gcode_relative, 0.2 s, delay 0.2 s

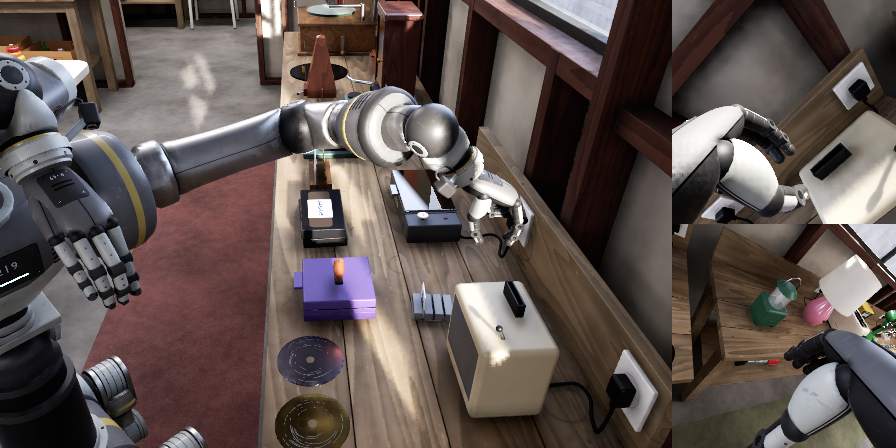R 429 42 1242, 0 0 -100, 100 0 0, 81, tips 13 -10 103, 18 89 104, 3 90 105, -11 90 102, -24 88 86. L 648 531 1132, 5 5 -100, -75 -66 -8, 30, tips 13 -18 104, 20 -60 105, 5 -61 105, -8 -34 56, -18 -33 50. Camera 917 -144 1601, -55 63 -55, 75 66 1

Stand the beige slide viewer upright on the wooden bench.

T2 G91 G1 X8.9 Y2.4 Z-24.7 A0.2 B0.0 C0.3 S30.2
